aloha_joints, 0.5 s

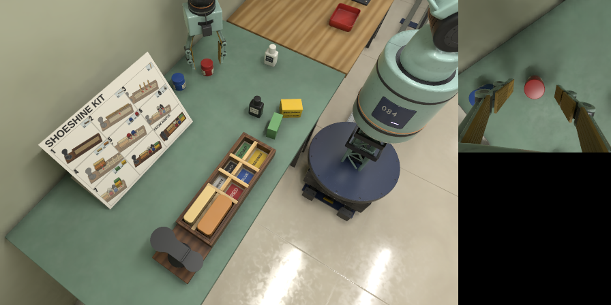R joints 66 45 104 0 30 64, 340 -704 886, 0 0 -100, -76 64 0, 100. Torso joints 155. Camera 1062 -119 1814, -40 -27 -88, -55 83 0
[1.157, 0.792, 1.821, 0.003, 0.531, 1.113, 0.57, 0.155]

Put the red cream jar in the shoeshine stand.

[1.154, 0.794, 1.824, -0.011, 0.524, 1.128, 0.41, 0.155]
